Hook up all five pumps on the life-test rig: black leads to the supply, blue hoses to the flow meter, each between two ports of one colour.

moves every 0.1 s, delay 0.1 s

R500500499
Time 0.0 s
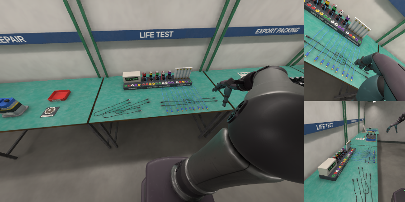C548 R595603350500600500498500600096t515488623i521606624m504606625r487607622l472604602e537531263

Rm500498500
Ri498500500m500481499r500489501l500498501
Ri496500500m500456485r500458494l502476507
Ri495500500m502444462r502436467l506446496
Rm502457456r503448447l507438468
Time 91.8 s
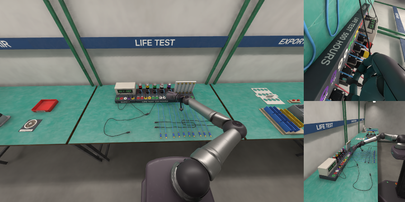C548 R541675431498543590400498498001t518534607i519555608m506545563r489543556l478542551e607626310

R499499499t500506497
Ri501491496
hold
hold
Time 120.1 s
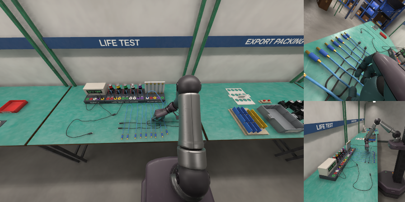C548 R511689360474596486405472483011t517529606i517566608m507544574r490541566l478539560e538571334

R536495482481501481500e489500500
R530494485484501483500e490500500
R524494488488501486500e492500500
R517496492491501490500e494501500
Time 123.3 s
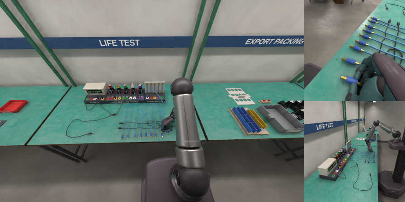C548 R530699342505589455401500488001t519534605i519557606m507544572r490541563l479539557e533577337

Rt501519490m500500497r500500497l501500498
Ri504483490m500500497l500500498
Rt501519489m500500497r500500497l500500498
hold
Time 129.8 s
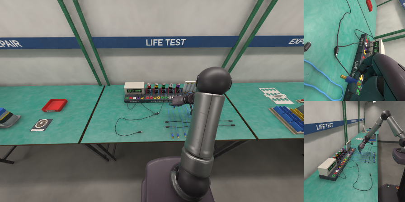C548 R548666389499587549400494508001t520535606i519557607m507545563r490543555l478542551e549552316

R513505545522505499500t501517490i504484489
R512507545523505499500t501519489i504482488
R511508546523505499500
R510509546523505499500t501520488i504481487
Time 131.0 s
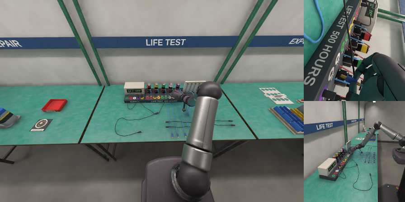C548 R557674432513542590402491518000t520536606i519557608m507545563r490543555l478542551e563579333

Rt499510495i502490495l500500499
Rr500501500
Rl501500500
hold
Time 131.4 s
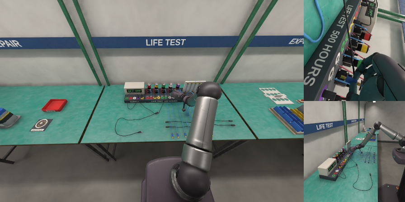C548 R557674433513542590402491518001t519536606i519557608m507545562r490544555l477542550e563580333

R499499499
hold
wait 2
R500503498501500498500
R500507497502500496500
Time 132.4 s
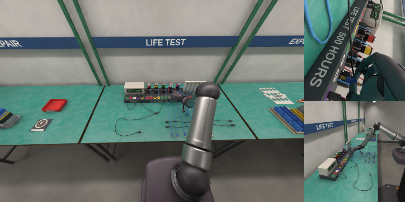C548 R556677432515538591402495518001t519536606i519557608m507545562r490544555l478542550e563581334

hold
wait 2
R500500499500500499500
R500502499
R500502499501500498500
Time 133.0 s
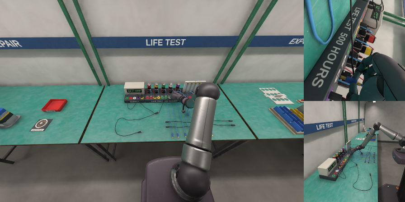C548 R556677432515538591402496518001t519536606i519557608m507545562r490544555l478542550e563582334

R500503499
R500502499
R500503499
R500503499
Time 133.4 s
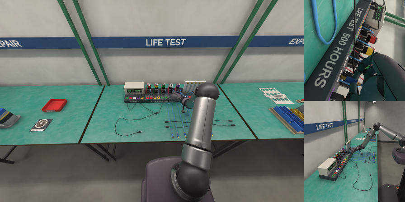C548 R556678432516537592402497518001t519536606i519557608m507545562r490544555l478542550e563582335

R500503499
R500503499
R500503499
Rt500512494i502488493m500500501r500499500
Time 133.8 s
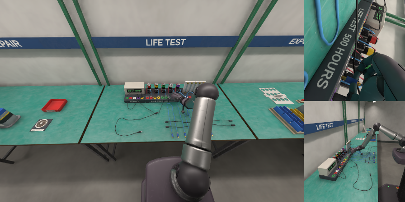C548 R556679432516537592402497518000t519536606i519557608m507545562r490544555l478542550e563583335

R500502499t501514492i503486491
Rt501516491i503484490
Rt502518489i503482488
Rt502520487i504481486
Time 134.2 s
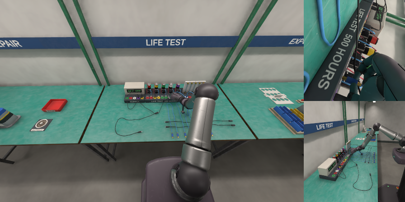C548 R556680432516537592402497518000t518536606i518557608m507545563r490543556l478542550e563584336

Rt503521487i505480486
R500502499t504525482i506476481
R501506499t504526481i506475480
R501509498t504527480
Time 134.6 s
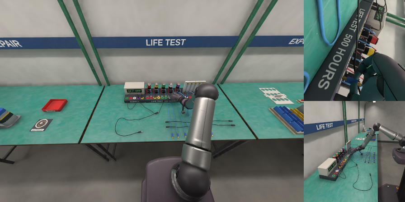C548 R556680432516537592402497518000t518536606i518557608m507545563r490543556l478542550e563584336

R502512498
R503514498
R504513500i506474479
R506513499
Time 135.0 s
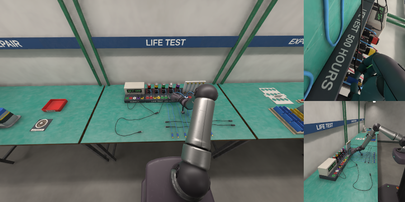C548 R556681432515536592402497518000t517537606i518558608m507545563r490543556l478542550e563586337

R509514497
R509515495
R506515492
R502515492
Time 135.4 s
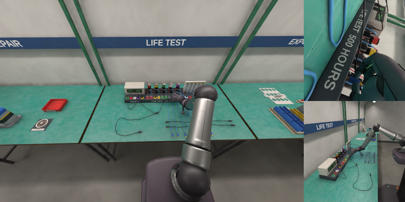C548 R557682433515536592402497518000t514539605i518559609m507545563r490543556l478542550e564587337

R499514495
R499513499
R503513503
R507513503
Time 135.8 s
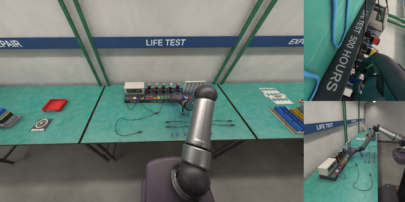C548 R557683432515536592402496518000t513539605i518560609m507545563r490543556l478542550e564587337

R510509499
R508507497
R502501496
R497497496t507522484i506473480r500500501l500499501
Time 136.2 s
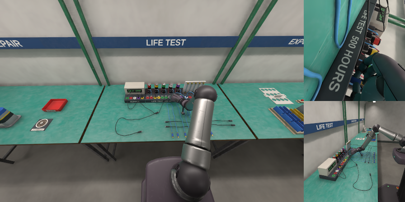C548 R557684432515536592402496518000t513540605i518560608m507545563r490543556l478542550e565588338

R497497496t505511494i503483490m500499504r500499502l501498503
Rt503497500i500499497m499500507r500498507l501498506
Rt503490501i499506499m499499509r500496507
R500499497t502489502i498507499m500499508r500498507l500499504
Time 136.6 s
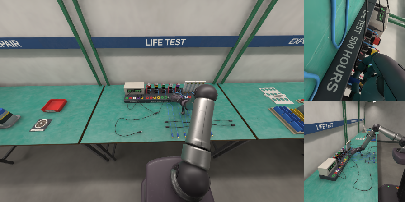C548 R556683431516537592402497518000t515538606i519559609m507544566r490542558l479540553e563586336

Rt501490501i498508500m500499504r500500504
Rt500497500m500500502r500500502l500500502
Ri499503500r500501501l500500502
R500499500
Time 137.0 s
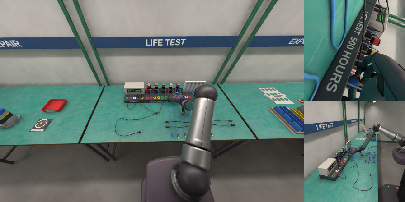C548 R556683431516537592402497518014t518527607i517567607m506543574r490540565l479539557e563586336

R499498500t500501500
R499495500i500499500
R498490500
R499488500i500498500
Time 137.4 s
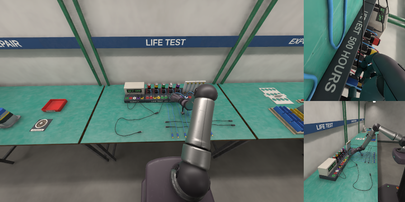C548 R556682431516537592402497518013t518528607i517568607m506544574r490540566l478539559e563585336

R499489500
R500492500i500498500
hold
hold
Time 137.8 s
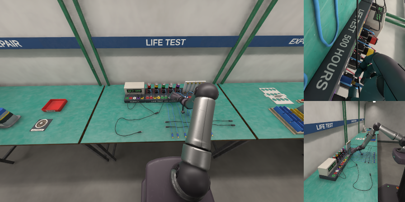C548 R556679431516537592402497518012t518528607i517566608m506544574r490540566l478539559e562583335

hold
R500496490
R500492480
R501486469e505478486
R501481462
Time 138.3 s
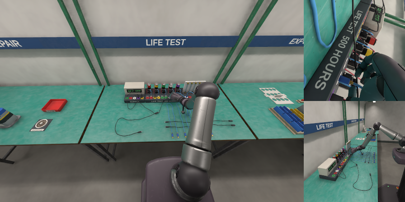C548 R556678429516537592402497518011t518529607i517566608m506544574r490540566l478539559e562580334

R501476458
R500472456
R501470458
R501471462
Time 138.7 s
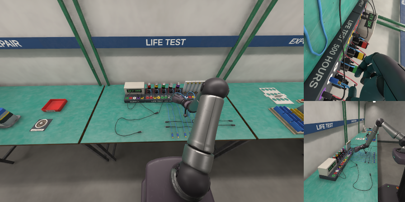C548 R556670415516537592402497518011t518529607i517566608m506544574r490540566l478539559e563569327

R501480475
hold
R500497497
R500499499
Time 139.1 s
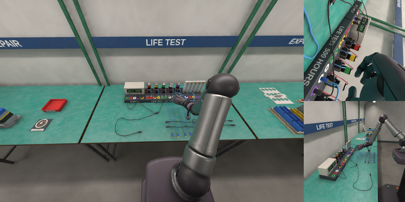C548 R556662405516537592402497518011t518529607i517566608m506544574r490540566l478539559e562561320

hold
hold
R500500500
R500501501500500498500
R499503504499500495500e499501502
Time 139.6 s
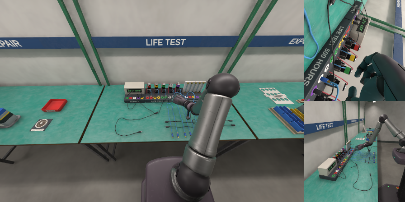C548 R556662405516537592402497518011t518529607i517566608m506544574r490540566l478539559e562561320

R499506507499500493500e498501503
R498508510498500490500e497502504
R498510512497500487500e495502504
R498511515496500485500e493502505
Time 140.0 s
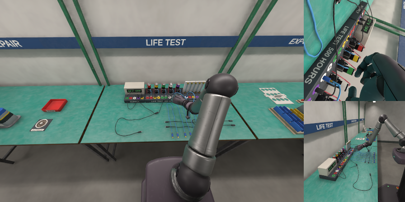C548 R556665408518537591402505518011t518529607i517566608m506544574r490540566l478539559e562561321

R497512516496499482500e491503506
R496512518495499480500e489503506
R496512518494498478500e488503507
R495511519493498477500e487503507
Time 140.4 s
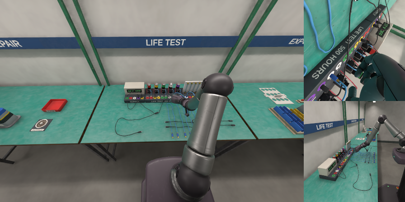C548 R555669413525537589405526516011t518529607i517566608m506544574r490540566l478539559e559562323

R494511519493498475500e486504508
R493510518492497474500e485505508
R491508516490496473500e483505508
R489505514488496472500e482504508
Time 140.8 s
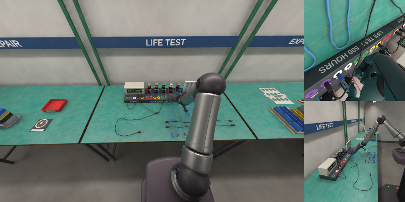C548 R554673420534536587416554510011t518529607i517566608m506544574r490540566l478539559e554563325

R487503511487495472500
R485501507486494472500e481506508
R484499504484493471500e480507508
R480497501482491471500e479508508
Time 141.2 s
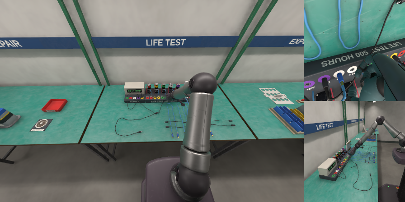C548 R550675425541537584439579495011t518529607i517566608m506544574r490540566l478539559e548565328

R478495497480490472500e479509509
R476493492478489474500e479509508
R474491488477488476500e478509508
R472488484475488478500
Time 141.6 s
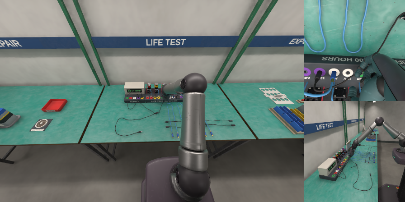C548 R543674425544542580470590469011t518529607i517566608m506544574r490540566l478539559e541567331

R471486480474488479500
R470484477473488481500
R470482474473488483500
R470481471472488486500
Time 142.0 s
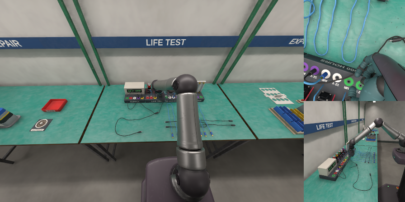C548 R532670419544554572500580440011t518529607i517566608m506544574r490540566l478539559e533570333

R470480470472489488500
R471478469473489489500
R472477469474490491500
R474477469475490492500
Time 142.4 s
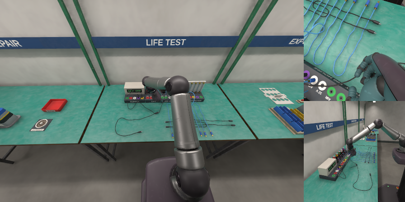C548 R521664408544569557521554419011t518529607i517566608m506544574r490540566l478539559e526572334

R476478471476491494500
R478479472477492495500e487510503
R480480475479494496500
R483481477481495497500
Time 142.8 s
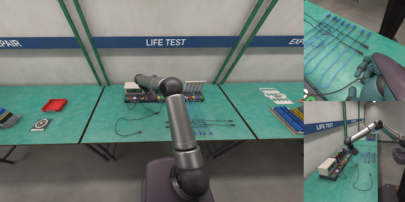C548 R512657398544581540534526410011t518529607i517566608m506544574r490540566l478539559e520574334

R486483480484495498500
R489486483487496498500
R491489487490497499500
R494492491493498499500
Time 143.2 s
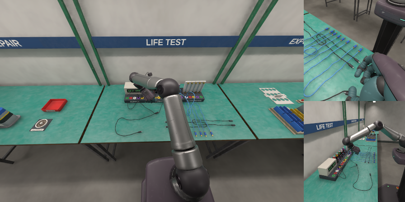C548 R506651390544586526541506409011t518529607i517566608m506544574r490540566l478539559e517576334

R497494494
hold
hold
hold
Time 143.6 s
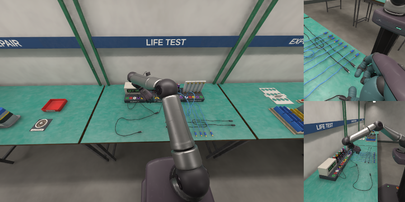C548 R504649388544587521543500409011t518529607i517566608m506544574r490540566l478539559e516576334

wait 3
R502500499
hold
hold
R502499499
hold
hold
R501513498
R501527498
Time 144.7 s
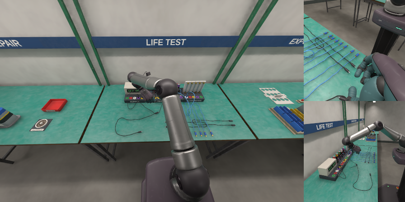C548 R505649388544587521542500409011t518529607i517566608m506544574r490540566l478539559e516576334

R501543498499500500500
R501550499
R501554499
R501554499
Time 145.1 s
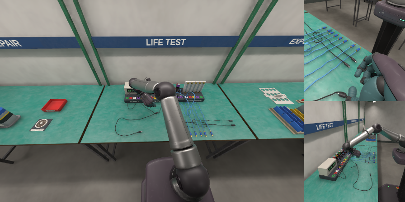C548 R505664387544587520542499409011t518529607i517566608m506544574r490540566l478539559e515582337

R501550498
R501544498
R501534499
R501524499
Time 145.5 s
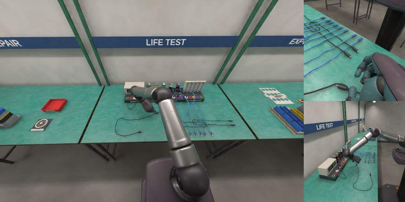C548 R505681387544587520542499409011t518529607i517566608m506544574r490540566l478539559e513592340

R501514499
hold
hold
hold
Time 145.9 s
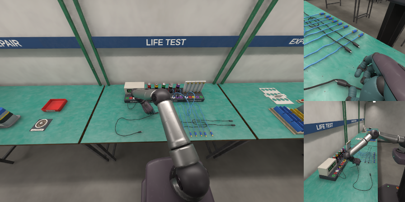C548 R505686387544587520542499409011t518529607i517566608m506544574r490540566l478539559e512596341

R513503503500498501500
R523508506500495501500
R524517506
R516523503500497500500
R508524500
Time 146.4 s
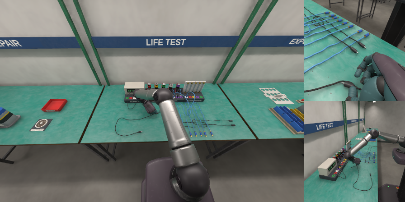C548 R510689389543588522546500411011t518529607i517566608m506544574r490540566l478539559e515596342

R503519500
R501511501
R499505502
R499502504
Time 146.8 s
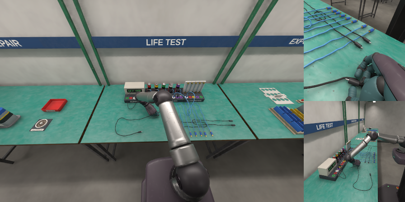C548 R512696389543588522547499412011t518529607i517566608m506544574r490540566l478539559e515601343

R498501505
R497500506
R496501506
R496501506
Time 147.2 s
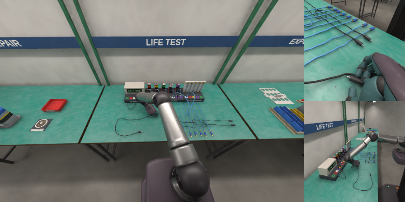C548 R511697391543588522547499412011t518529607i517566608m506544574r490540566l478539559e513604343

R497499505
R498492502
R497485499
R493478495
